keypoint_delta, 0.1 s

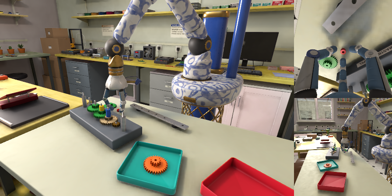R -124 307 690, 1 100 1, -43 1 -90, 36, tips 0 -26 146, 23 13 147, -22 13 146. Camera 327, 0 36 93, 100 -1 0

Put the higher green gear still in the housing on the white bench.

R499473499504501504498501496t500500500i500500500m500500500
